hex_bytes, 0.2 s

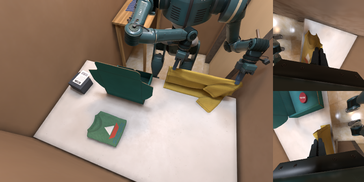R 212 648 529, -23 93 -30, 31 36 88, 3. L 555 653 415, -12 88 -45, -28 -47 -84, 4. Base. Camera 832, -4 87 49, 100 4 0

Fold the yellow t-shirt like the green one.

7FE809801800800800FFF800800800800800800FFF800800800
